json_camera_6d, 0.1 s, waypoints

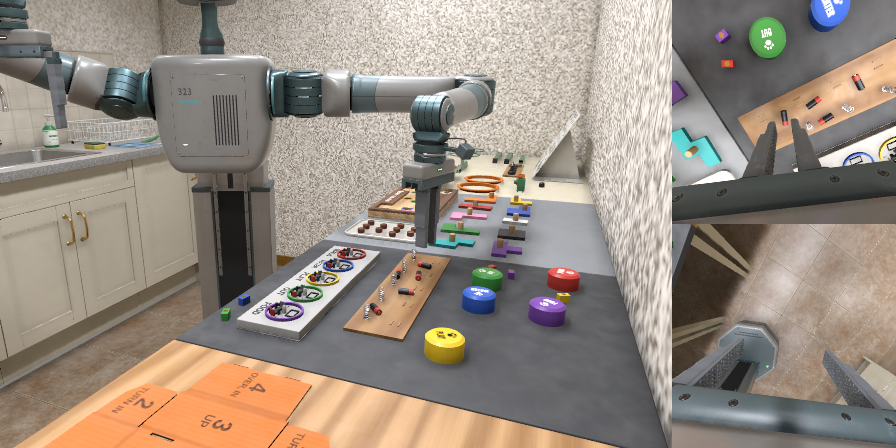R -600 -196 958, 0 96 27, -100 0 0, 128. L 189 33 1045, 0 96 28, -66 21 -72, 24. Base. Camera 387, 0 -96 -27
{"right": {"position": [-0.600, -0.196, 0.958], "rotation": [-0.001, 0.275, -0.961, -1.000, 0.003, 0.002], "gripper": 0.128}, "left": {"position": [0.189, 0.033, 1.045], "rotation": [0.753, 0.180, -0.633, -0.658, 0.210, -0.723], "gripper": 0.024}, "base": [0.000, 0.000, 0.000]}

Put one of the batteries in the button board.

{"right": {"position": [-0.600, -0.196, 0.958], "rotation": [-0.001, 0.274, -0.962, -1.000, 0.004, 0.002], "gripper": 0.128}, "left": {"position": [0.190, 0.038, 1.047], "rotation": [0.751, 0.178, -0.636, -0.661, 0.211, -0.721], "gripper": 0.024}, "base": [0.000, 0.000, -0.001]}
